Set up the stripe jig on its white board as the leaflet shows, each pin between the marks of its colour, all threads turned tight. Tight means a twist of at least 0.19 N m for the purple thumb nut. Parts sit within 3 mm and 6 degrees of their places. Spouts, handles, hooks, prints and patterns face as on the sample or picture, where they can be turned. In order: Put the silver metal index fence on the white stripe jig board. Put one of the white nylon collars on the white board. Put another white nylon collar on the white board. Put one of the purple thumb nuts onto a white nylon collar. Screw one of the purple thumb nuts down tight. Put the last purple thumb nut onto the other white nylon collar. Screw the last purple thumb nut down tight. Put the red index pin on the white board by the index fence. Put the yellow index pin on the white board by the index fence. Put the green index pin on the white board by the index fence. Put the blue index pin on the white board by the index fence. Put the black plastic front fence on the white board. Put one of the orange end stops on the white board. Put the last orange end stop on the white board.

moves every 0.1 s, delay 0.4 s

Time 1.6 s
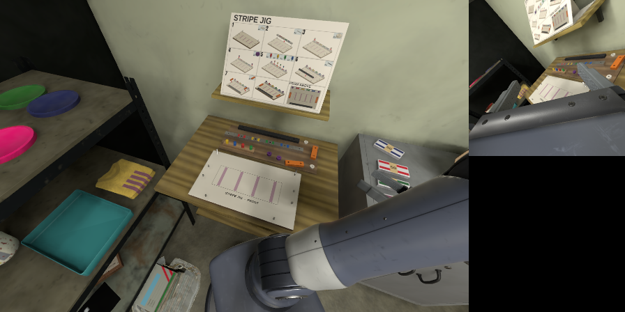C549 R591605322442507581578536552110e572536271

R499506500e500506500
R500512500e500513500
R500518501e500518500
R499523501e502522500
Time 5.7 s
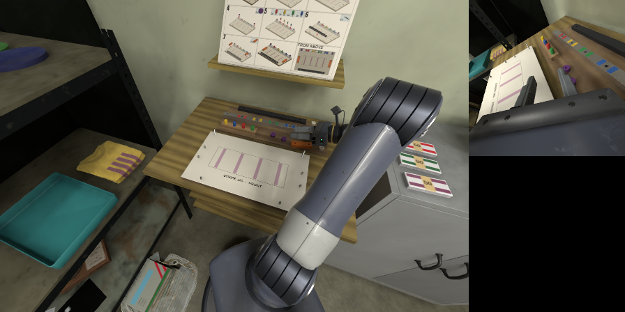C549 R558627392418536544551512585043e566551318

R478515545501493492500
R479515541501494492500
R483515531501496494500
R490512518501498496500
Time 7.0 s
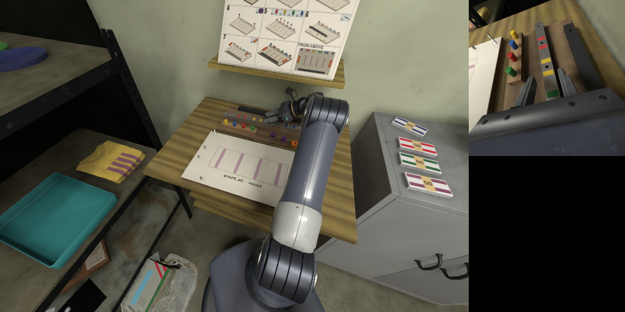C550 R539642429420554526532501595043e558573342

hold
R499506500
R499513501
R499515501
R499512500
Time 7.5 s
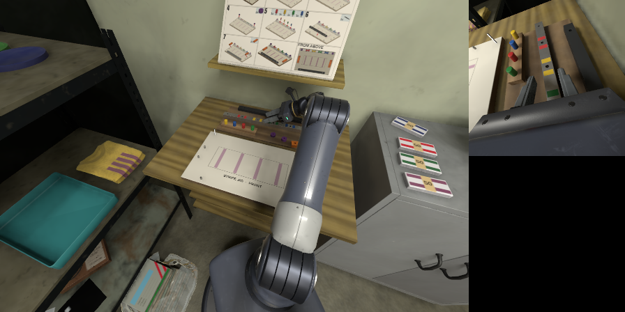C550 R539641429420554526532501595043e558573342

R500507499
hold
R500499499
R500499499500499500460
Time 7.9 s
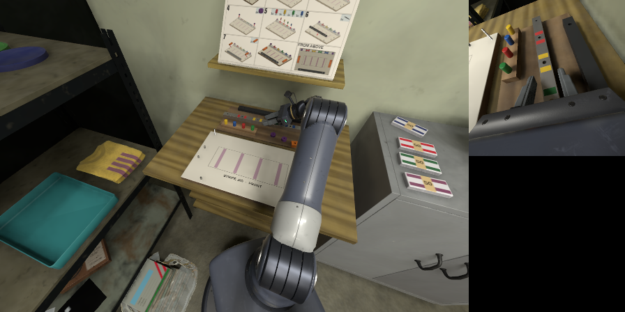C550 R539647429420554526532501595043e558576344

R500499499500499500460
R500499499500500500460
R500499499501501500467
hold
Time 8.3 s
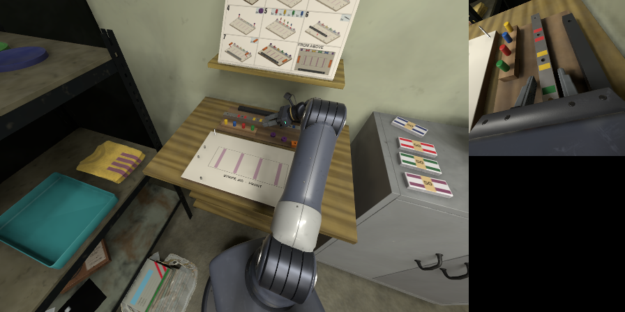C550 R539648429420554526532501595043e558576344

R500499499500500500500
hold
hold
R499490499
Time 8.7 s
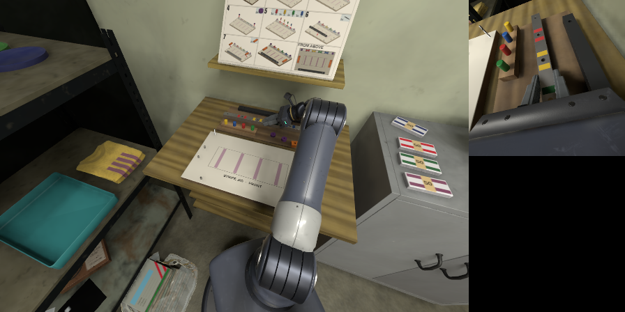C550 R539648429420554526532500595026e558577344

R499481497500501500500
R496473487501504500500
R492470475501508500500
R488473465501510501500
R486478458501509502500
R485485454500503501500
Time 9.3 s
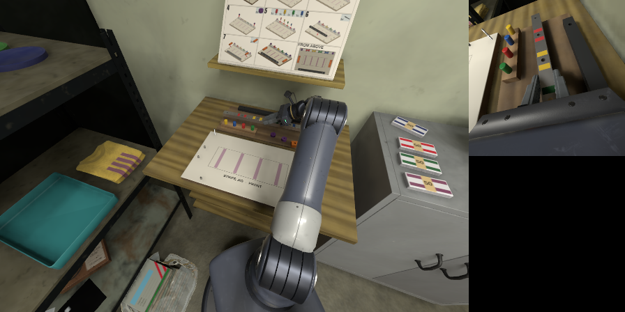C550 R539645429420555526532501595026e558574342

R483489452499496499500
R482492452499492499500
R483494454499491500500
R488501467500493501500
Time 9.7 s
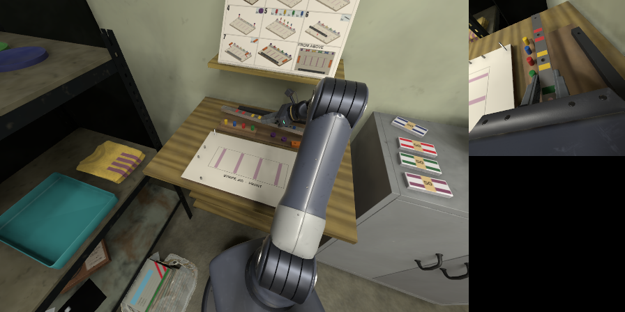C550 R533633413425553539546500589026e551550324

R493508481500495501500
R497507492
R499502497500499500500
hold
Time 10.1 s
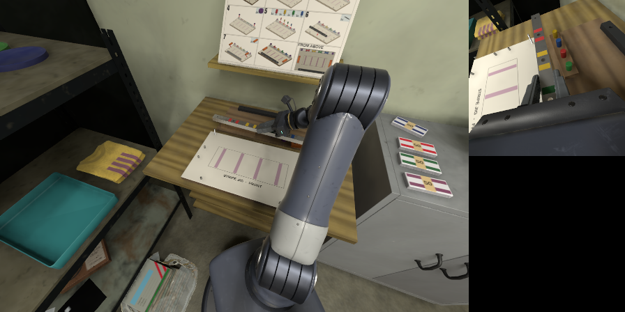C549 R526631393422554531537500593026e548543316

hold
R501500500
R501501500
R501502499500501500500
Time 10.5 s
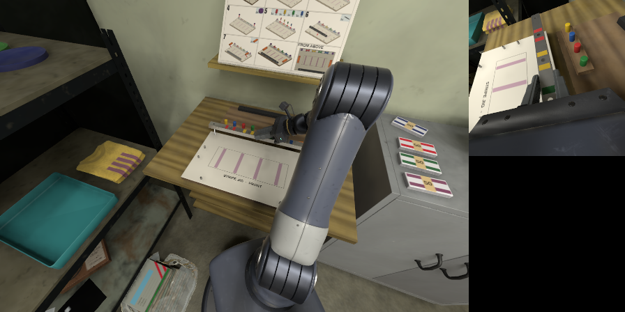C550 R525633390421554529534501594026e548543316

R501502499
hold
hold
hold
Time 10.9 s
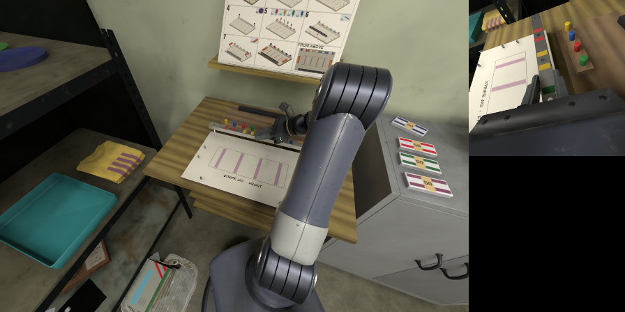C550 R525634390421554529534500594026e548543317

R500500499
R500502499
R500503499501500501500
R500504499
hold
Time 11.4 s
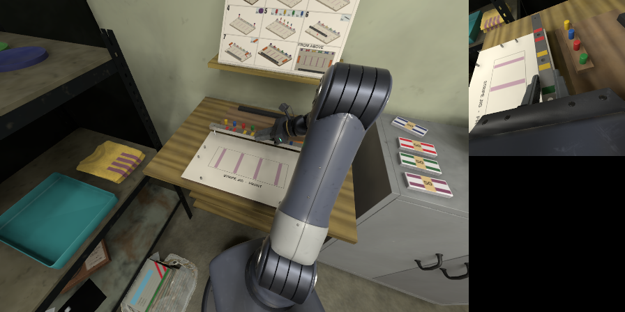C550 R525635390421555529535501594026e548544317

hold
hold
R500504499
R500509499
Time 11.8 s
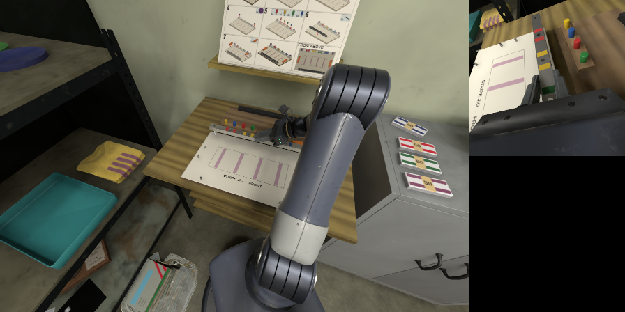C550 R525637390421554529535500594026e549544318

R500512499
R500511499
R500511499
R500510499
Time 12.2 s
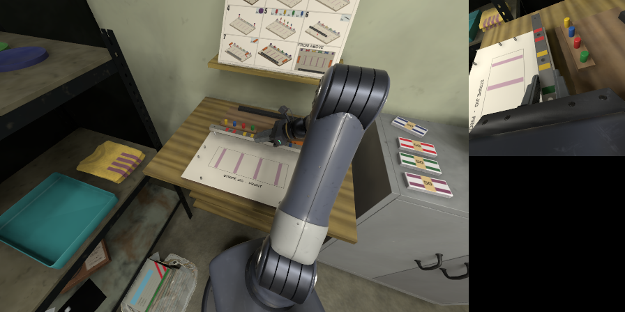C549 R525638390421554529535500594026e549545318

R501506499
hold
hold
R500500499500500500510
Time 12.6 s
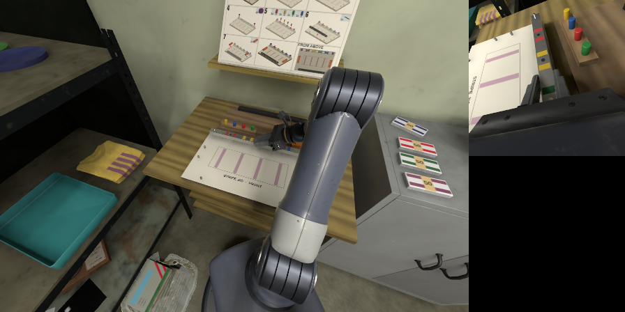C550 R525645390421554529535500594026e550548322

hold
R500499499
hold
hold
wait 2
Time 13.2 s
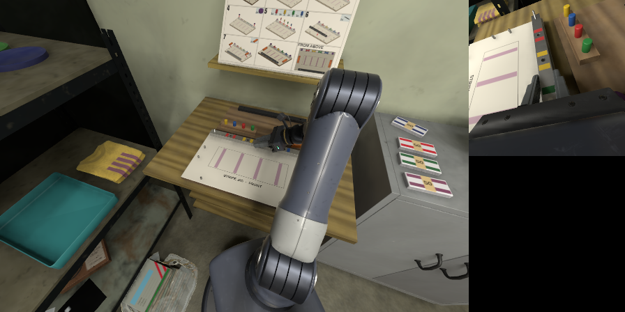C549 R525645390421554529535500594026e550548323

hold
hold
hold
R499500500
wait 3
R503491499500501500500
R508481500499503500503
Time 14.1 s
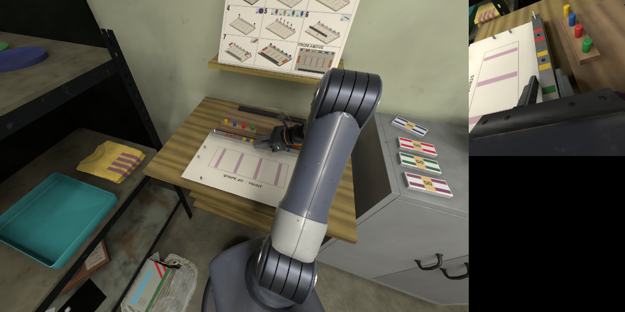C549 R524645390421554529535500594036e550548323

R522477502497508500500
R535479506495512499500
R543486513494514498500
R547494521495515498500
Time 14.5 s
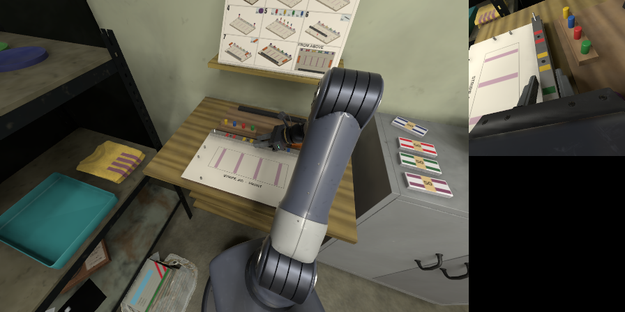C550 R525643390421554530536501593036e550547322

R547501528497516497500
R546504531498515496500
R545504530499515496500
R547505530499515497500
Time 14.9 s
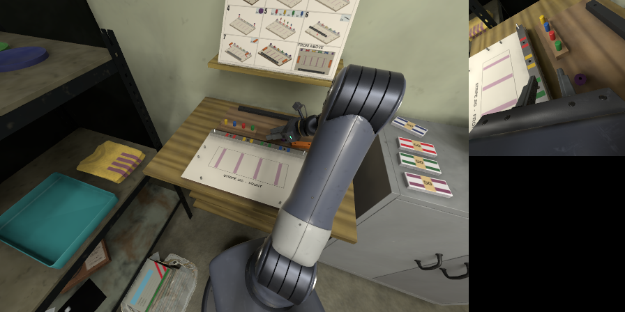C549 R544635396430558541555507583039e554545316

R546504529498515497500
R547503528498516497500
R547503527498516496500
R547504527498516496500
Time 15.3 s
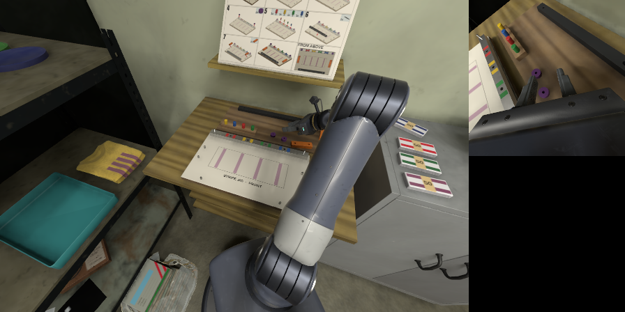C549 R562637408442563553571506570039e559548318

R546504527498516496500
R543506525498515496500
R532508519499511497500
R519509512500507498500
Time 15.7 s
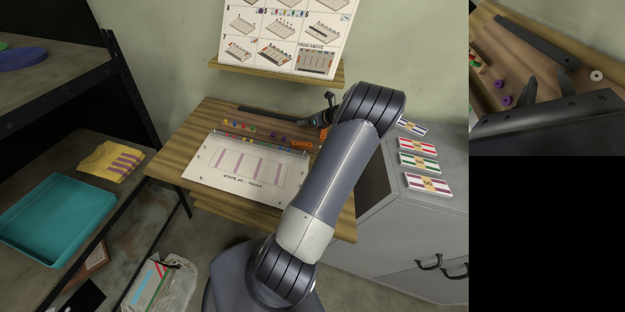C549 R583639420459567562585505552039e565555323

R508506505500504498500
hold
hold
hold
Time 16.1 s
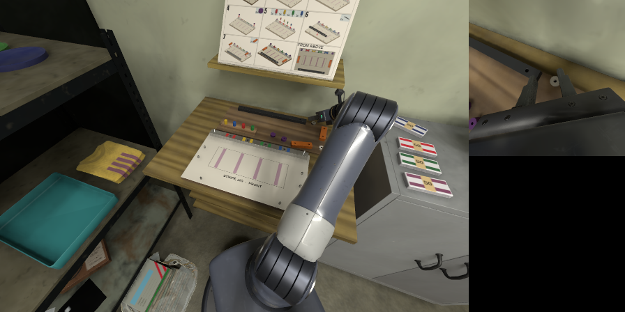C550 R599642429474570566594502535039e570563328

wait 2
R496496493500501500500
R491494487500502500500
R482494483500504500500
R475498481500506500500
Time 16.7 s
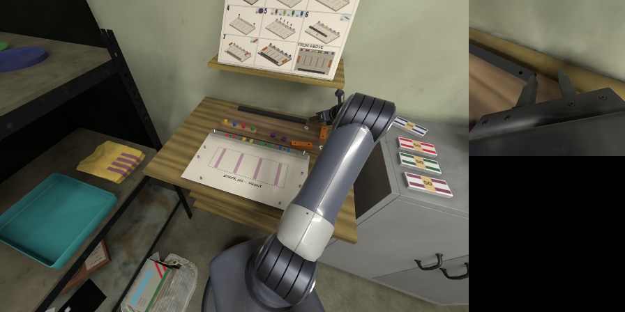C550 R601644430477571567595501532039e571564329

R477502483500505500500
R485504487500503500500
R492503493500502500500
hold
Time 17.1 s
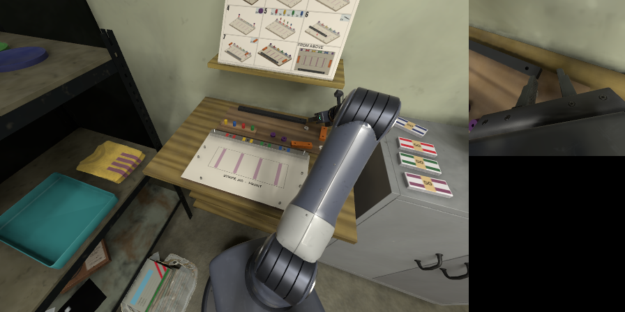C550 R595642425480571568596501528039e565555324

hold
hold
R500505500
R499511501500499499500
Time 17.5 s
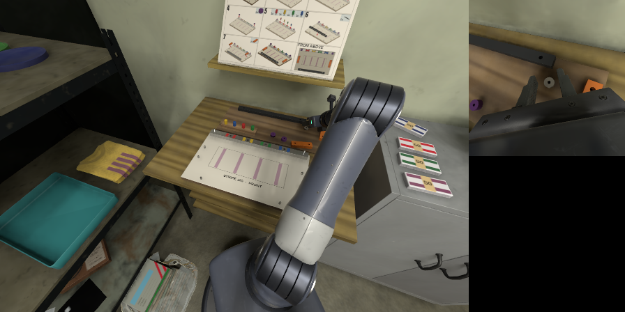C549 R589643421483571569597501523039e562552322

R499513501
R500510500500500500500
R500505499
hold
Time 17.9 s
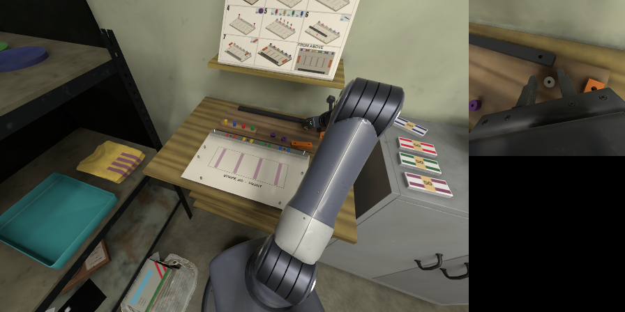C549 R590645421483571569597501523039e562553322

hold
R500500499500500500461
hold
hold
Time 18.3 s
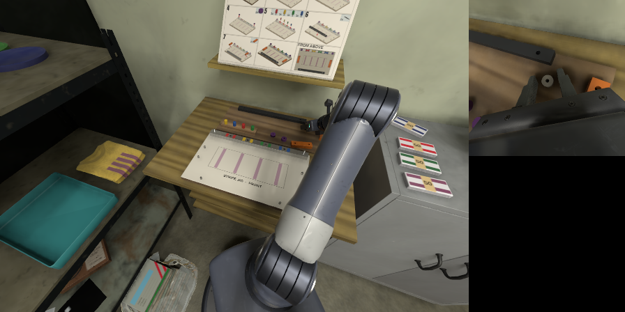C550 R589649421483571569597500524039e563555324

hold
hold
hold
hold
hold
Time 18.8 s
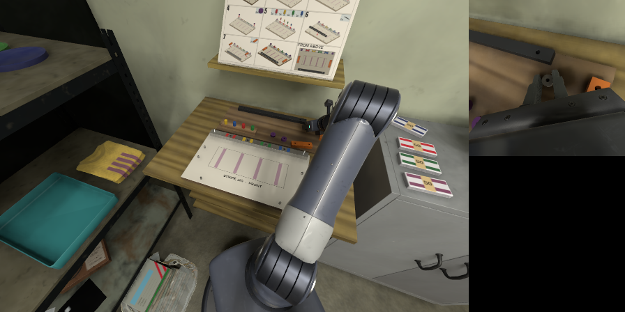C549 R589649421483571568597500524021e563555324

R496490499
R489482498500499500500
R473482496500496500500
R458487495501494500500
R449490493501492500500
R446493492500492501500
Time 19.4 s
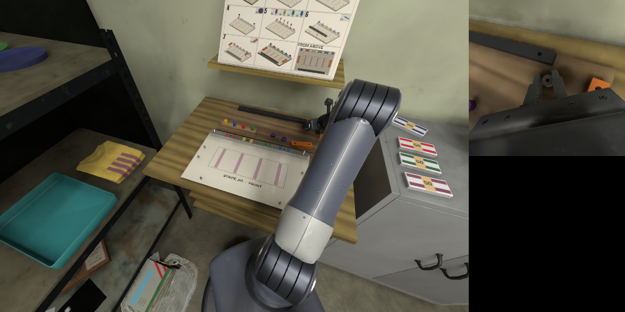C550 R588646421483571569597500524021e563554323

R446492493500492501500
R446491493500491500500
R447490493500491500500
R446489493499491500500
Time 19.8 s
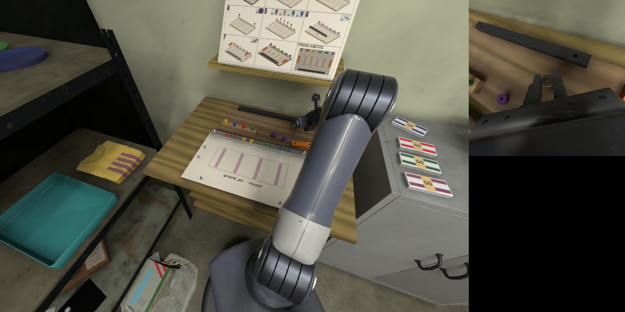C549 R567641418475570567594500534021e553546319

R447489494499491500500
R446490494500491500500
R446493492500491500500
R447494492500491500500
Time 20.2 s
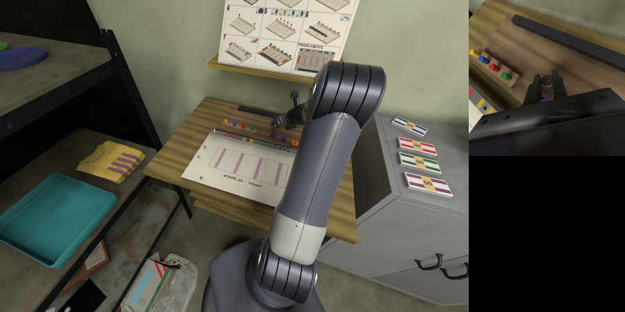C549 R543637416467571563589500546021e543542316

R447496492500492501500
R446497492500492501500
R446497493500491500500
R447498493500491500500
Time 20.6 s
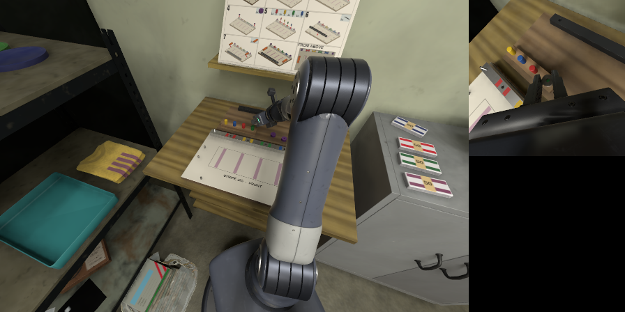C549 R522634413460571558583500556021e536539313

R447499493500492500500
R451500494500493500500
R464503495500494500500
R476506496500496501500
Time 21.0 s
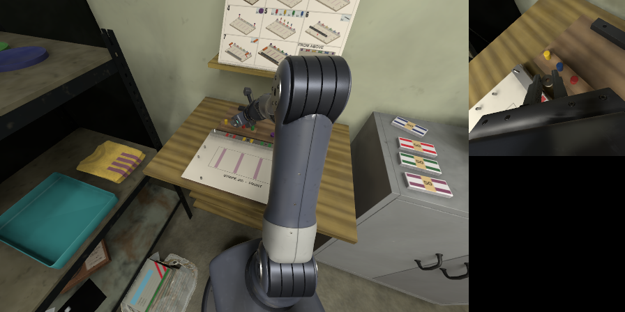C549 R498632411453571552575500567021e528538313

R489505498500498501500
R498501499
hold
R501499499
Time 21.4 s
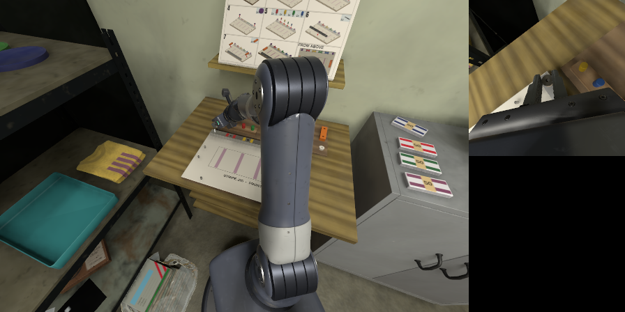C549 R479634409449571547568500573021e521539314

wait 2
R501501499
R501504499501500500500
R501505500
R501505500
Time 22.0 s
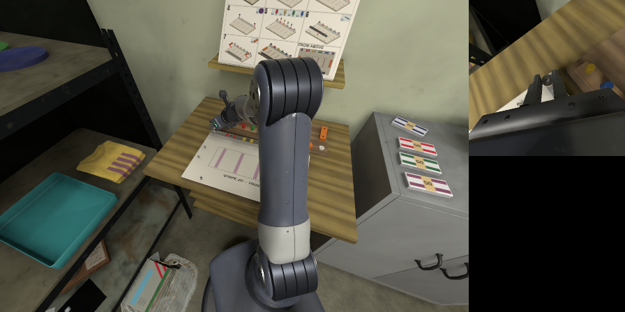C549 R478635408448571547567500574021e520540315

R500506499
R500509499
R500511500
R501512500
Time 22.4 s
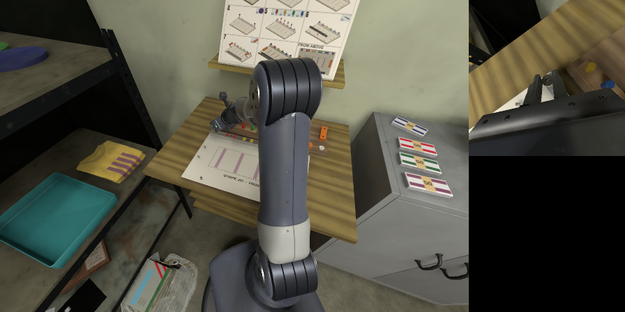C549 R478636408448571547567500574021e520541316

R501507499
R501502499
hold
hold
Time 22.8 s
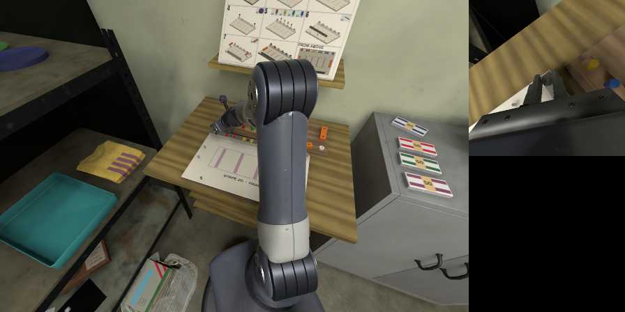C549 R478641408448571547567500574021e520543319

R500500499500500500511
R500499500
hold
hold
hold
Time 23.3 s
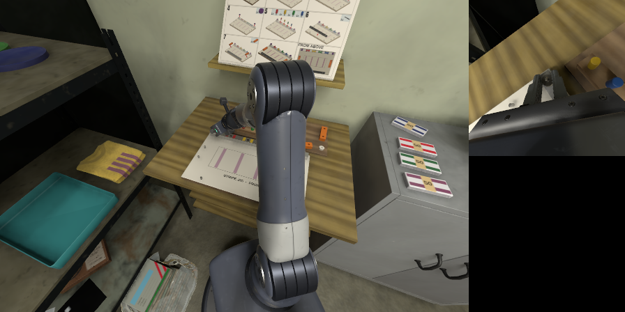C549 R478642408448571548567500574021e520543319

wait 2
R504490497
R509481493501502501506
R521476486501504501500
R533475481500506502500
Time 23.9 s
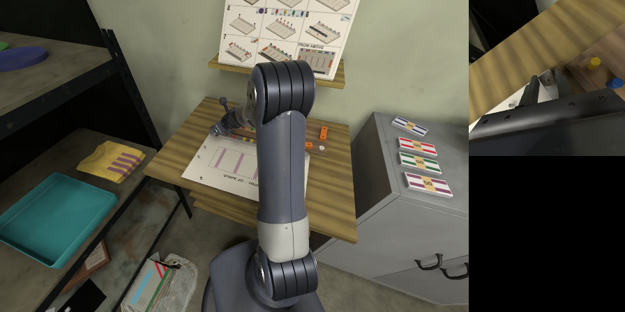C549 R478642408448571548567500574032e520543319

R543479478499509502500
R548486479499510501500
R551494484500510501500
R554500489500511500500
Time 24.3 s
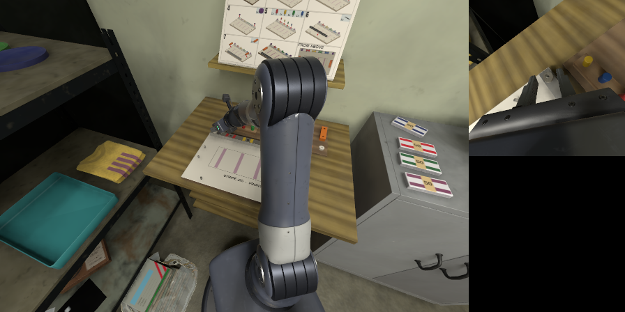C549 R484634404449570550570500571038e524537309

R555504494499512499500
R555505497499512499500
R555506499499511499500
R555506499500511499500
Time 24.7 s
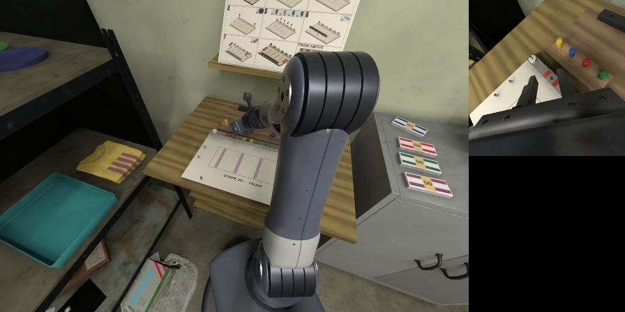C549 R505629396455569557580502560038e530532298

R556506498500512499500
R555505497500512499500
R555503496500512499500
R556502494500512499500
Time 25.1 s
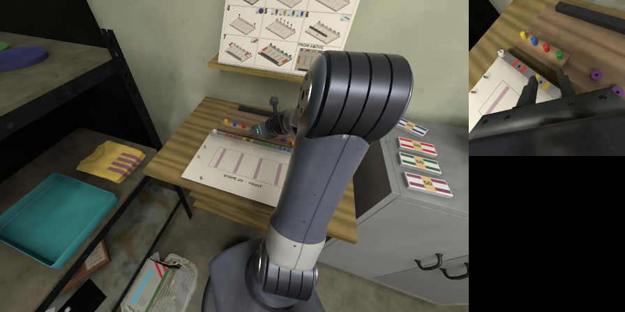C549 R529631395466570563589502545038e536532297

R556503494500512500500
R554504494500512500500
R555506494500513499500
R554508495500513499500
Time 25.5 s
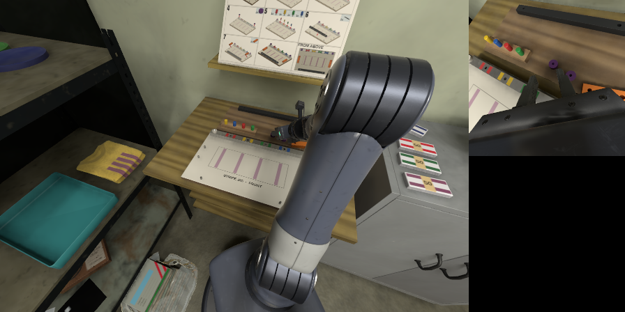C549 R551633393477570568595501531038e541533297

R553511495500512499500
R549515495499510499500
R536515496499508499500
R521514497500505500500
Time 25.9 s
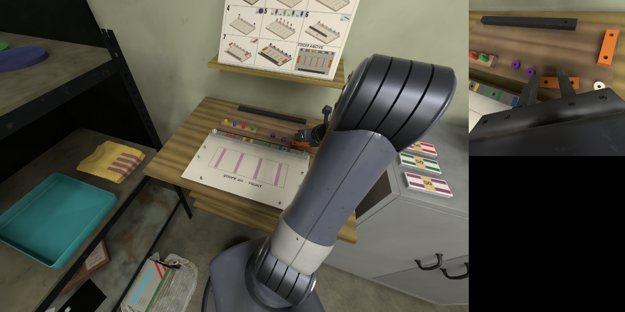C549 R578635390492570571599501510038e550535299

R509508498500503500500
R503502499
hold
hold
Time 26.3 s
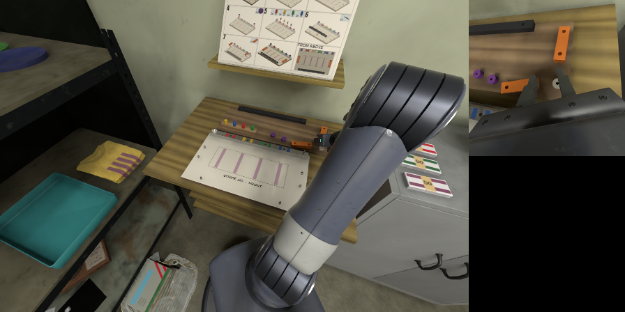C549 R595641388502571571600501497038e556538302

R499506500
R499512499499499500500
R499513499
R500510499
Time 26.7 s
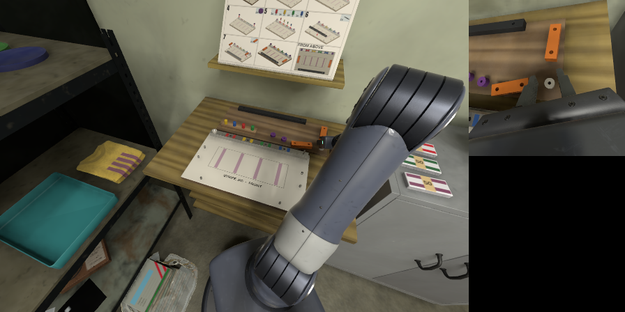C549 R598643388503571571600501495038e558539303

R500506500
hold
hold
R499499499500500500462
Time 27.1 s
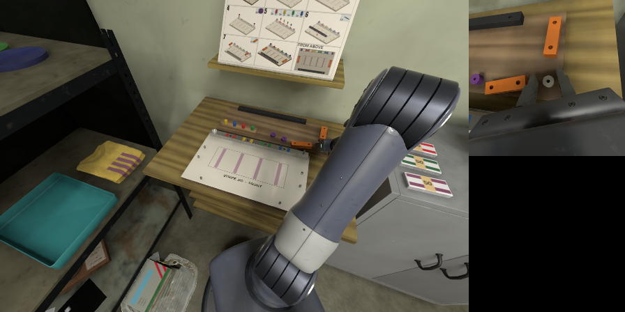C549 R598648388503571570600501496038e560541305

hold
hold
hold
hold
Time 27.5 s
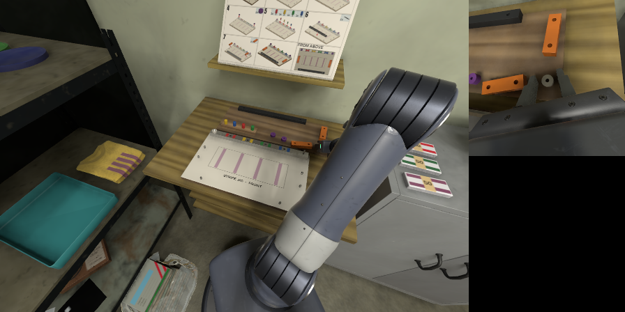C549 R598649388503571570600501496037e561541306

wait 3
R499492500
R497483499
R487478493500498500500
R476477487500496500500
